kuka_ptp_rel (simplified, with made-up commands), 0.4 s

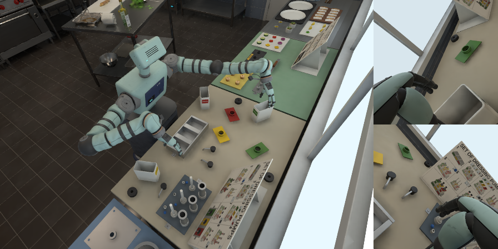R joints 68 96 -33 132 107 -92 87, 464 -282 153, 0 0 -100, 100 0 0, 81, tips 13 -10 103, 18 89 104, 3 90 105. L joints 95 38 -15 30 87 -97 -3, 743 271 151, 0 0 -100, -83 55 0, 78, tips 13 6 104, 20 -84 106, 5 -85 105. Torso joints 168. Base. Camera 879 -683 1019, -39 51 -77, 84 54 -7

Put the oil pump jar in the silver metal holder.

L: PTP_REL {A1 -5.65, A2 0.32, A3 0.45, A4 6.22, A5 -0.10, A6 1.20, A7 1.32}
L: GRIP(68.4)
L: SET_thumb({thumb_x 0.0, thumb_y -5.1, thumb_z 1.0})
L: SET_index({index_x 0.0, index_y 4.1, index_z 0.0})
L: SET_middle({middle_x 0.0, middle_y 3.8, middle_z 0.0})
